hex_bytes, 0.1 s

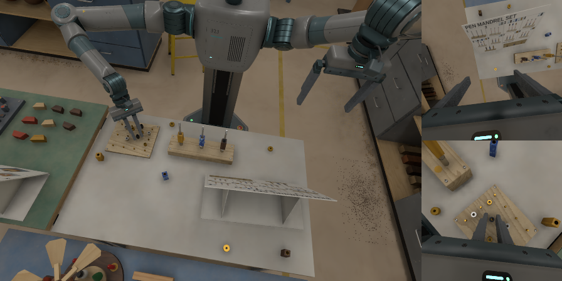R -280 898 560, 21 92 -33, -85 0 -52, 23. L 359 469 424, 0 100 0, -99 0 15, 128. Base. Camera 1756, 6 85 52, 100 -7 0

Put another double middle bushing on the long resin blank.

800800800800800800FF1800800800800800800000800800800
